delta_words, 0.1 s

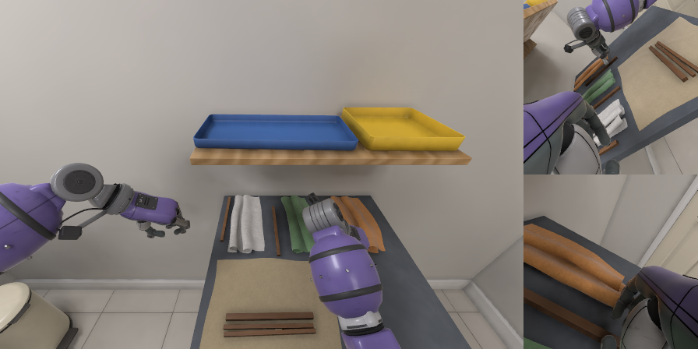R 238 521 354, 0 98 17, 100 -1 3, 12, tips 17 28 106, 17 67 108, 7 44 74, -10 40 66. L -226 414 322, 0 99 17, -99 3 -16, 10, tips 18 -29 107, 18 -65 108, 6 -43 75, -10 -40 66. Base. Head 0 36. Camera 541, 0 58 81, 100 0 0

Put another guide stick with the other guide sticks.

R down 1 away 6 tipaway 0 open 1t500500500i499499500m500500500r500500499 L right 0 open 1t500500500i500500500m500500500r500500500 B500500500 E501500
